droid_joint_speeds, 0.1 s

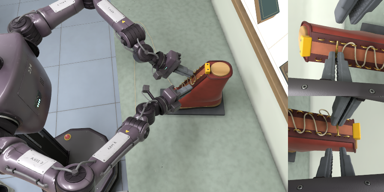R joints 98 29 -123 94 14 -26 14, 682 34 236, 80 57 -21, 20 8 98, 12. L joints 91 42 -95 98 -35 -39 36, 695 109 237, 85 -15 -50, -52 -5 -86, 3. Torso joints 712. Base. Camera 565 -500 1103, -5 51 -86, 100 -3 -8

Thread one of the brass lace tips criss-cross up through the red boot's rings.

[-0.03, 0.15, 0.15, -0.16, -0.25, 0.66, 0.46, 0.89, -0.08, -0.43, 0.26, -0.24, -0.91, -0.64, 0.79, 1.00, 0.000, 0.000, 0.000, 0.00]
